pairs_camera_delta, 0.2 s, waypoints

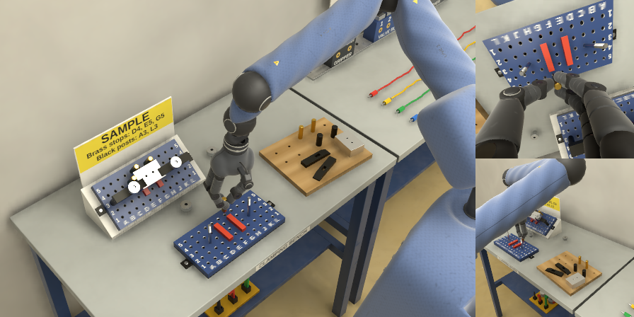R -29 103 1632, -13 73 67, -92 17 -36, 0, tips 0 -12 176, 15 7 178, -15 10 178. Base. Camera 2155, 1 -72 -70

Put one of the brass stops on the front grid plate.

position x=+0 y=+10 z=+13 rotation rx=+0.0 ry=-0.1 rz=+0.0 thumb thumb_x=+0 thumb_y=+4 thumb_z=-1 index index_x=+0 index_y=-3 index_z=-1 middle middle_x=+0 middle_y=-3 middle_z=-1 | base forward=+0 left=+0 turn_left=+0.0
